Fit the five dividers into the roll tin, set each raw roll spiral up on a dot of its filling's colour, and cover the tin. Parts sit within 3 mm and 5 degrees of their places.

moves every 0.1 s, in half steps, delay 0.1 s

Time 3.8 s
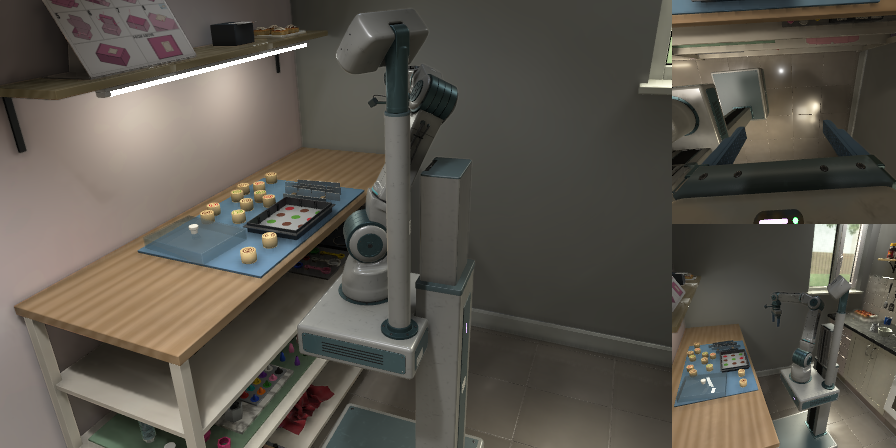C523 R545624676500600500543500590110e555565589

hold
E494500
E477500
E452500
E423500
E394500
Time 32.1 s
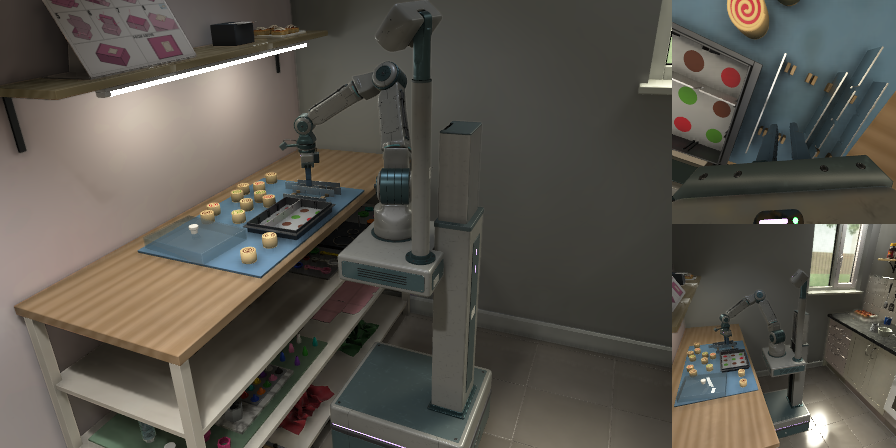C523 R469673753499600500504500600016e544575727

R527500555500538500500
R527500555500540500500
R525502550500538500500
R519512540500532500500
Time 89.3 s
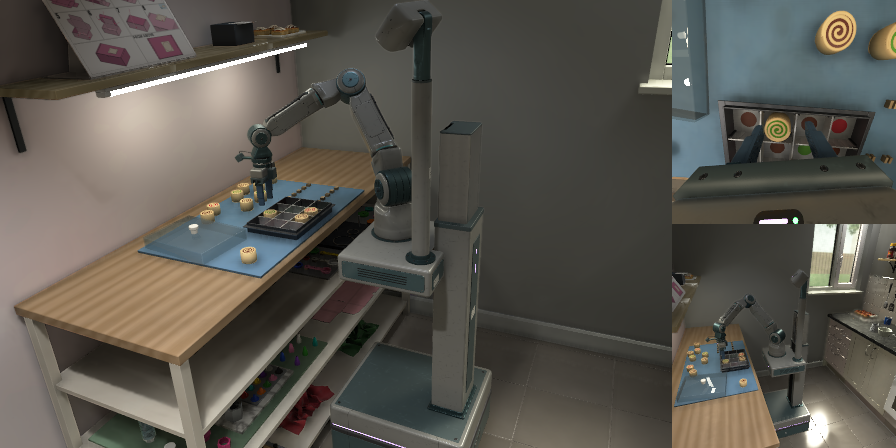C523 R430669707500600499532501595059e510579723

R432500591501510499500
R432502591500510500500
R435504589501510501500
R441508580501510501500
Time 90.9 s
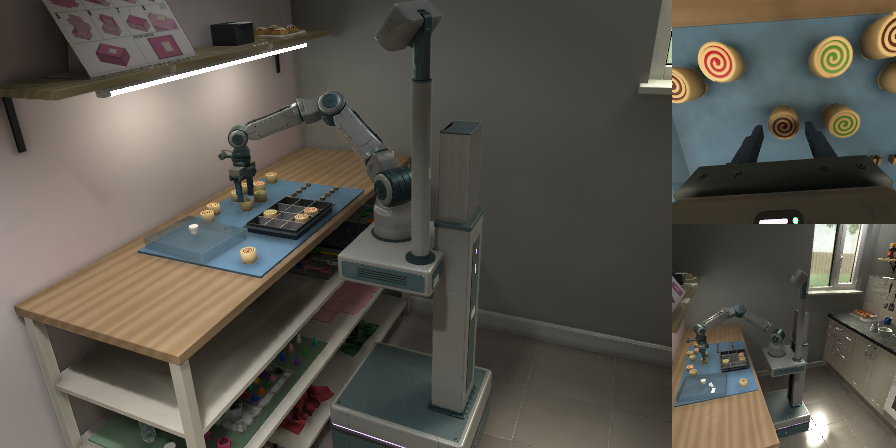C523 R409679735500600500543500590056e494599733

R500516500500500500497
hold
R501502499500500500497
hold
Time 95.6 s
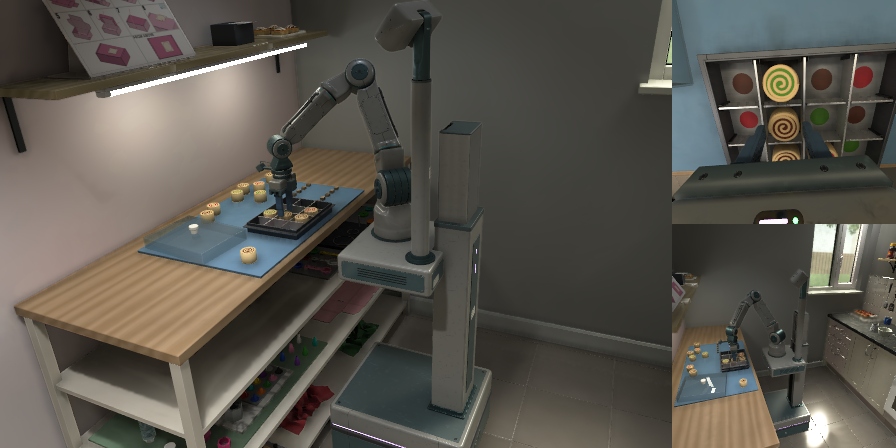C523 R448676693500600500544500590054e519569714

R459466585500506500500
R453488599500506500500
R450500605500506500500
R451502606500508500500
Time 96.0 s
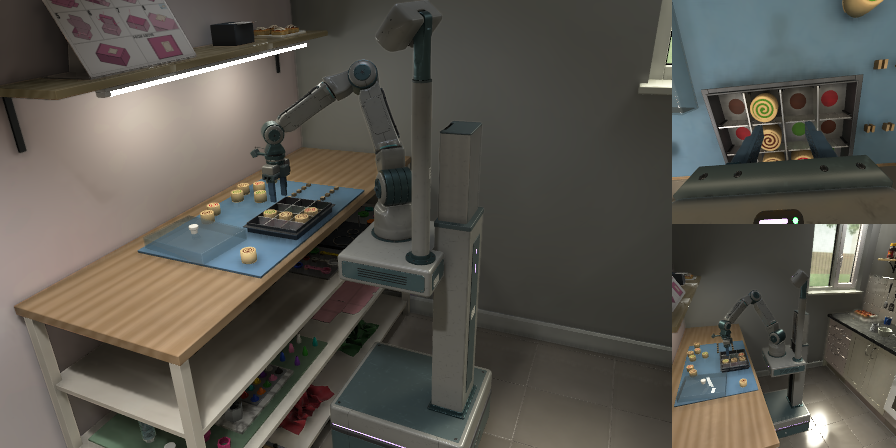C523 R441668708500600500547500588059e520572720

R451500606500508500500
R450502605501506501500
R450502605503506500500
R451500603503508500500
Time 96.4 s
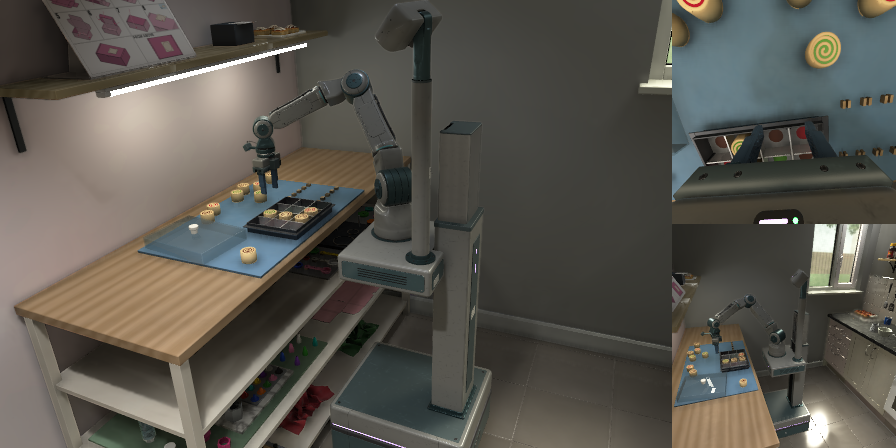C523 R431668729500600499551501586059e514582729

R451502603500508500500
R456506596500506500500
R468518568501504501500
R480526538501504501500
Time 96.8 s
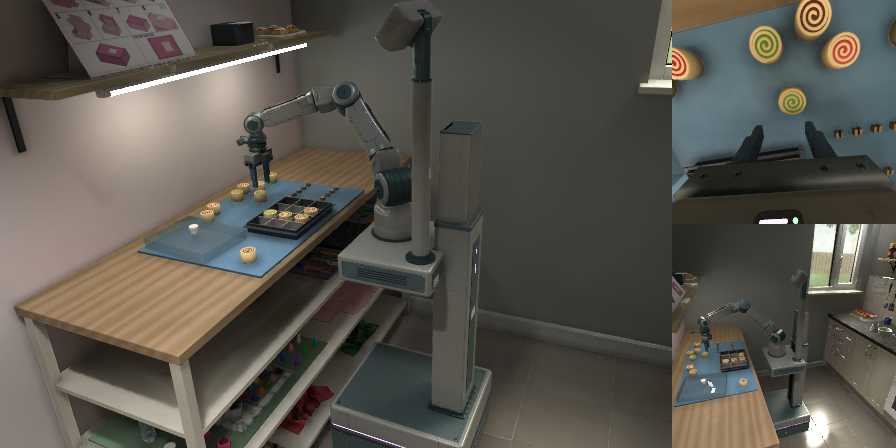C523 R421669752501600499556500583059e505595736

R493520512
R498508507
R500500500
hold
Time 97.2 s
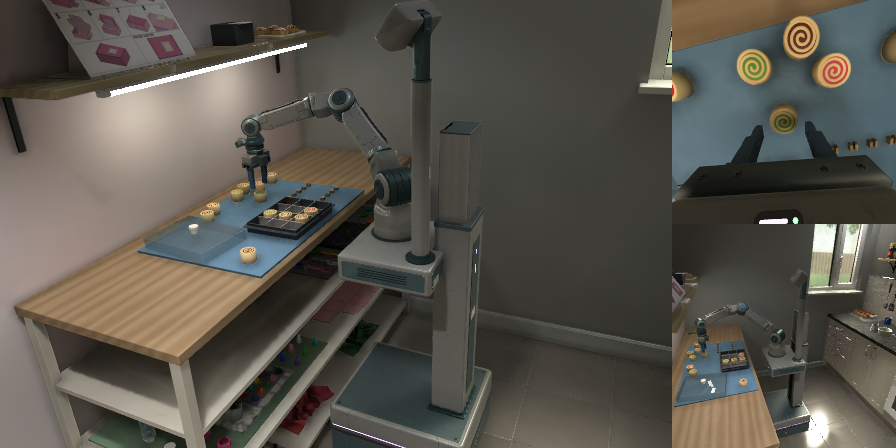C523 R420672755500600499557500582059e504597737

hold
hold
R501512499
R500528497
R501540499
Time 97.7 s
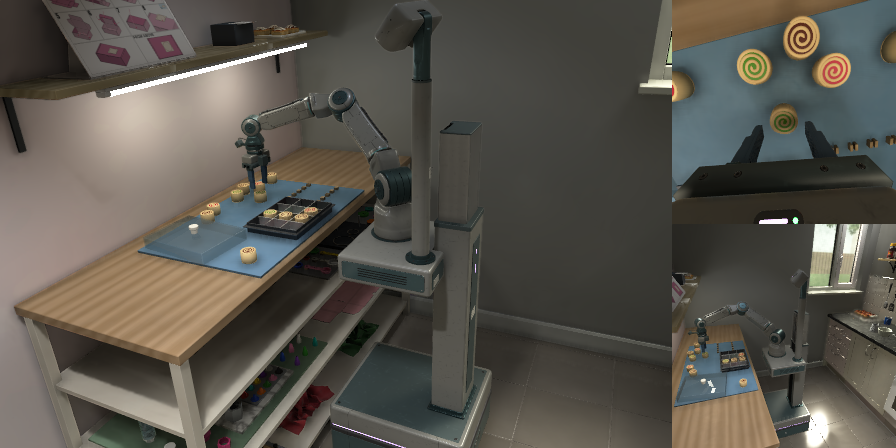C523 R420674755500600500557500582059e503598738

R500538500500500500497
R500528500
R500516500501500499497
hold
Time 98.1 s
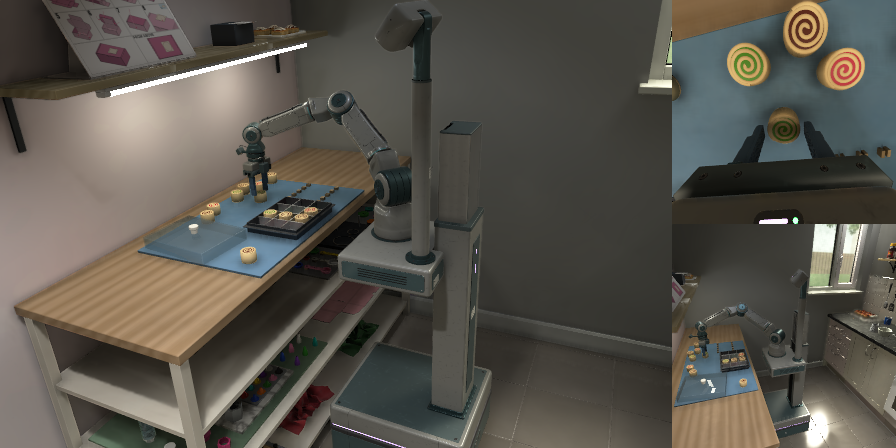C523 R419681755500600500557500582053e503600739

R500500500500500500497
hold
R500500500500500500497
hold
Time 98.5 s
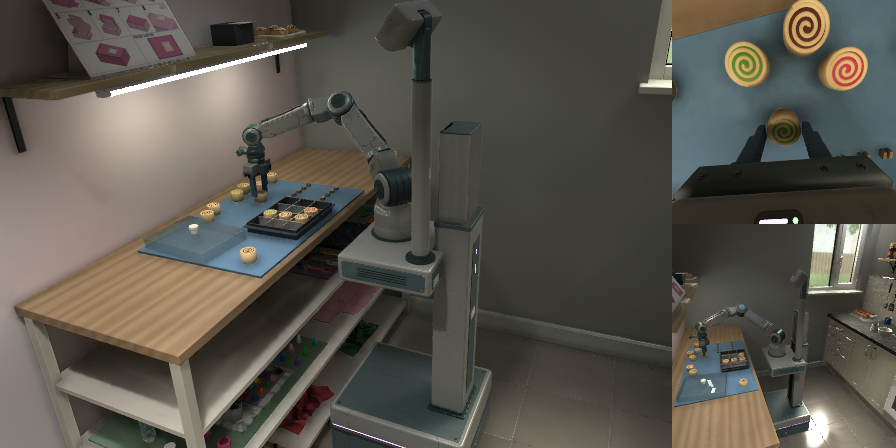C523 R420681755500600500557500582048e503600739

R500500500500500500497
hold
R500488500500500500497
R501466499
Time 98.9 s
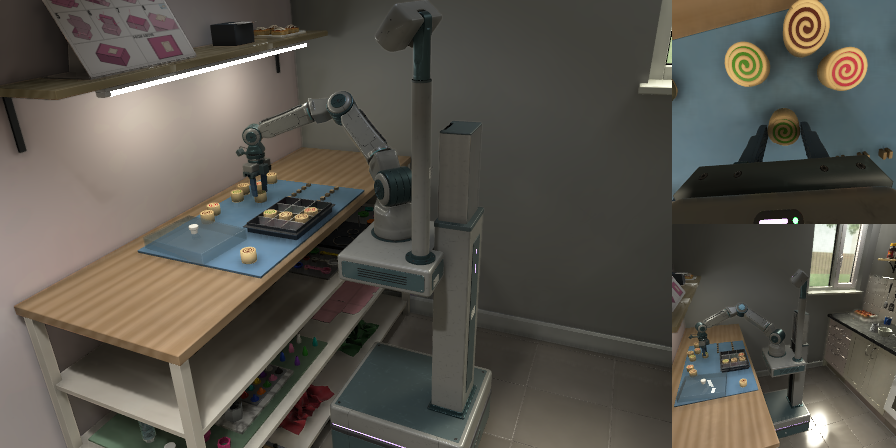C523 R420681755500600500557500582046e503600739

R513440491500500500497e516462482
R533422477500498500497
R559430458500498500497
R582458442
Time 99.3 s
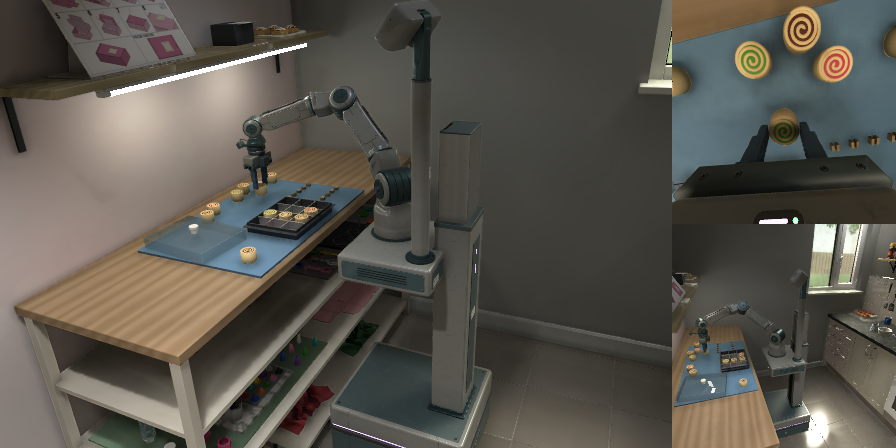C523 R423669752500600500556500583043e509590735

R596484432
R600496428500498500500
R600500428
R601500430e578440443
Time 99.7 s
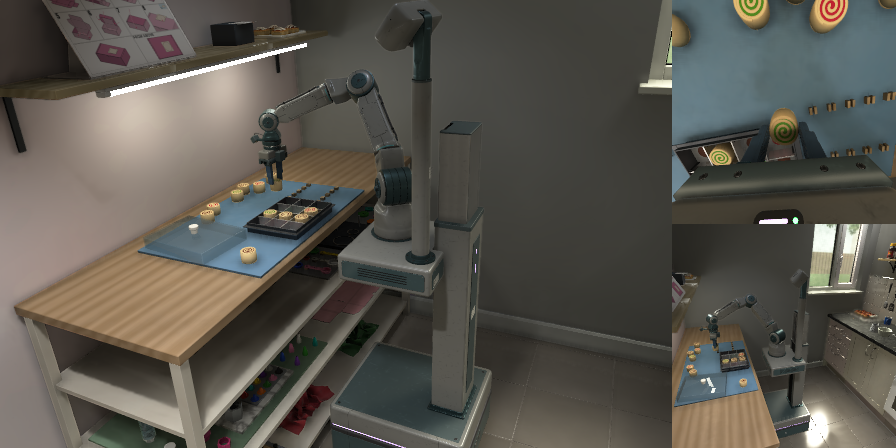C523 R442665738500600501555499583042e526577727

R601500430e576442434
R600498428499498499500e574446427
R598500430
R597502431
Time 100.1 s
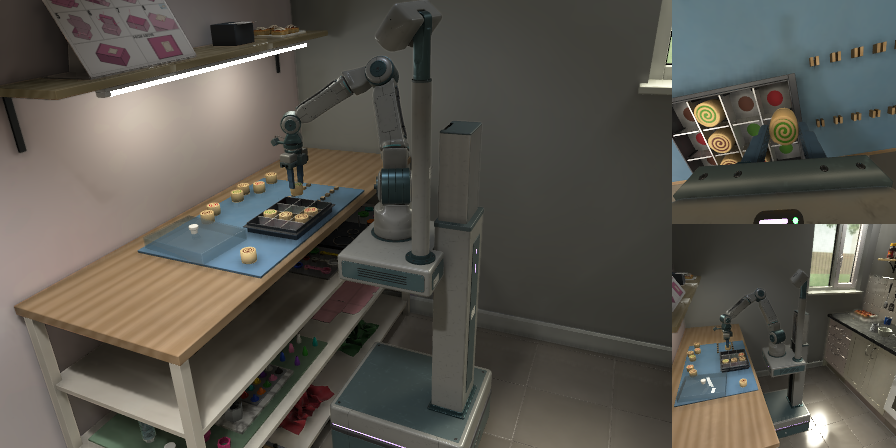C523 R462665724500600501555499584042e541566713

R581510443
R555520462499498501500
R526522481
hold
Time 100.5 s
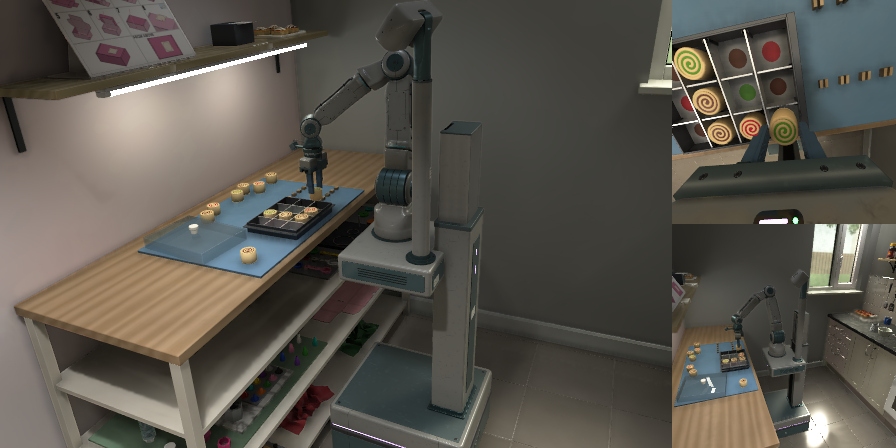C523 R475668715500600501554500584042e549562704

R501502499
R500500500
R501500501499500499500
R500500500
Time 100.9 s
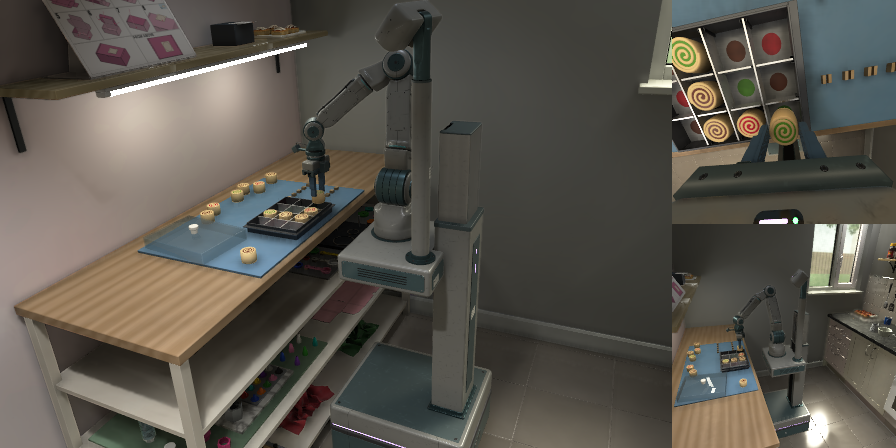C523 R477669714500600500554500584042e549562704

hold
R500502500
R501510499
R501522499
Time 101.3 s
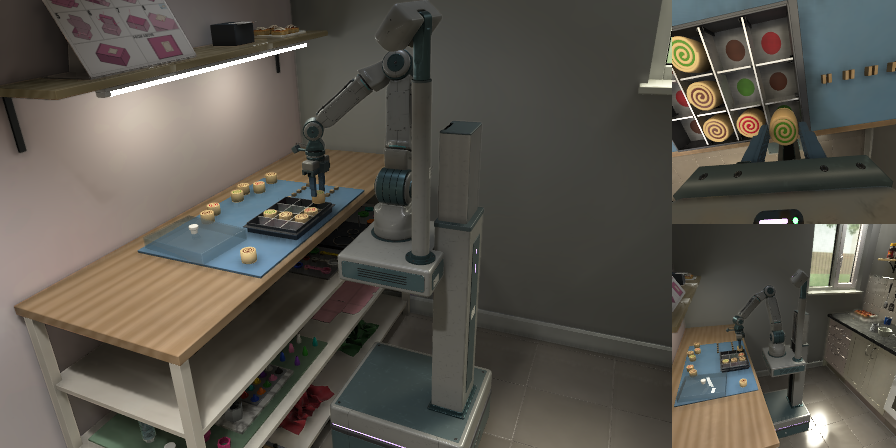C523 R477670714500600500554500584042e549562704

R501534499
R500540500
R500536500
R500526500
